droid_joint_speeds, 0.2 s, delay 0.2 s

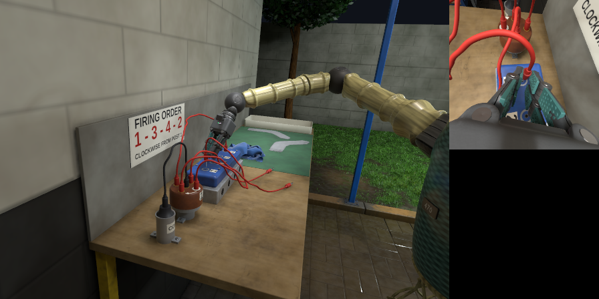R joints 125 63 46 98 -49 -46 -46, 800 -360 177, 31 54 -79, 87 -49 0, 15. Torso joints 587. Camera 597 643 520, 14 -94 -31, -99 -16 5

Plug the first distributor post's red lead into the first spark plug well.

[0.00, 0.00, 0.00, 0.00, 0.00, 0.00, 0.00, 1.00, 0.000]
